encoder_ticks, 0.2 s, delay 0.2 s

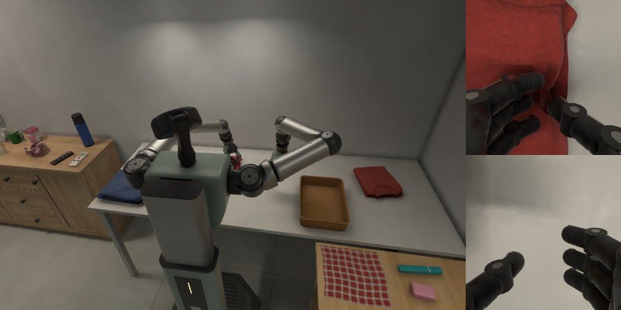R joints 121 62 -120 115 -79 15 42, 464 -335 149, -1 8 -100, -15 99 8, 35, tips 0 -27 145, 23 25 146, 0 26 146, -23 26 147. L joints 98 -5 -127 52 -49 31 -113, 666 -48 45, 5 -21 -98, -3 -98 21, 12, tips 0 13 144, 23 -9 145, 0 -17 147, -23 -9 145. Torso joints 675. Base. Camera -712 -354 1108, 79 18 -58, 18 -98 -7
3423,2759,683,3356,1151,2214,2525,35,0,-27,145,23,25,146,0,26,146,-23,26,147,3159,1991,608,2640,1485,2397,759,12,0,13,144,23,-9,145,0,-17,147,-23,-9,145,675,0,0,2048

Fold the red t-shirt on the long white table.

3423,2759,683,3356,1151,2214,2525,35,0,-27,145,23,25,146,0,26,146,-23,26,147,3148,1851,475,2456,1423,2553,735,41,0,30,145,23,-28,146,0,-29,146,-23,-28,146,675,0,0,2048
